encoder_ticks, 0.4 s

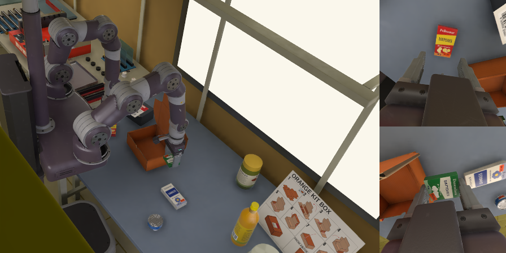R joints -4 51 10 104 -1 14 8, 447 -164 109, 1 0 -100, -6 -100 0, 64. L joints 2 12 68 97 -2 3 63, 308 197 97, 1 0 -100, 89 -45 1, 71. Torso joints 723. Base. Camera -300 -1107 1358, 49 58 -65, 84 -52 17
2004,2633,2158,3231,2032,2209,2144,64,2070,2184,2820,3153,2027,2077,2768,71,723,0,0,2048

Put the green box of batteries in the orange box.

1839,2646,2154,3194,2040,2241,2258,60,2070,2184,2820,3153,2028,2076,2766,71,723,0,0,2048
